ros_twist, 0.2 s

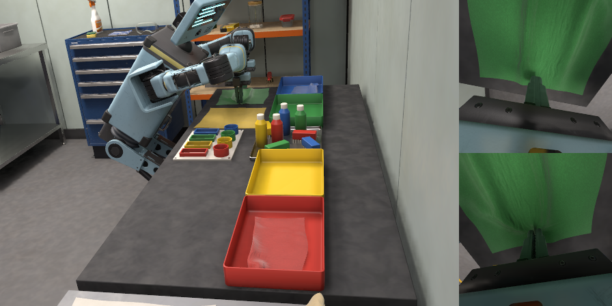R 414 -77 14, 1 0 -100, 100 -2 1, 4. L 415 121 27, 1 1 -100, -100 3 -1, 0. Base. Camera 711 -2056 618, -17 90 -39, 99 15 -8

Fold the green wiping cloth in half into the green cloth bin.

right_twist: {linear: {x: 0.000, y: 0.000, z: 0.000}, angular: {x: 0.00, y: 0.00, z: 0.00}}
right_gripper: {position: 0.005}
left_twist: {linear: {x: 0.000, y: -0.002, z: 0.001}, angular: {x: 0.00, y: 0.02, z: 0.00}}
left_gripper: {position: 0.038}
cmd_vel: {linear: {x: 0.000, y: 0.000}, angular: {z: 0.00}}
